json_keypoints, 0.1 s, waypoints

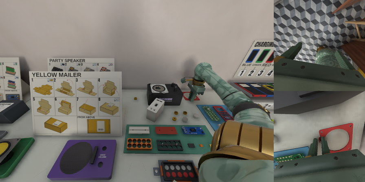R 318 -702 838, 1 -1 -100, 73 -68 1, 13. L 380 327 640, 0 -1 -100, 17 -99 0, 110. Base. Head -44 34. Camera 186 -62 1266, 60 -58 -56, -69 -72 0
{"right": {"points": [316.9, -701.1, 958.0, 305.9, -690.5, 837.9, 330.2, -713.2, 838.2]}, "left": {"points": [380.6, 327.2, 760.2, 391.6, 262.5, 640.5, 369.4, 390.6, 639.9]}, "base": [0.0, 0.0, 0.000], "head": [-0.766, 0.593]}

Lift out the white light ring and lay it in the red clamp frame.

{"right": {"points": [324.0, -694.4, 997.2, 313.1, -683.9, 877.0, 337.3, -706.6, 877.4]}, "left": {"points": [379.5, 327.1, 760.5, 390.7, 262.6, 640.7, 369.7, 390.9, 640.2]}, "head": [-0.755, 0.597]}
